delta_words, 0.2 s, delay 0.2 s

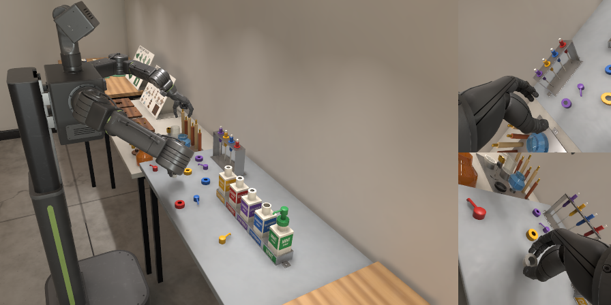R -209 770 1299, 1 100 0, 53 -1 85, 25, tips 12 21 105, 20 58 106, 5 59 106, -8 34 53, -18 33 48. L -195 597 1539, 0 100 0, -97 0 -23, 45, tips 12 -11 104, 20 -68 105, 5 -68 106, -8 -34 55, -18 -33 50. Base. Camera 829, 2 45 89, 100 -4 0

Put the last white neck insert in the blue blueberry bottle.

R right 53 up 55 near 82 tipaway 2 cw 2 tipright 1 close 16t500503500i500499500m500499500r500500500l500500500 L near 1 tipaway 0 open 1t500500500i500501500m500500500r500500500l500500500 B500500500
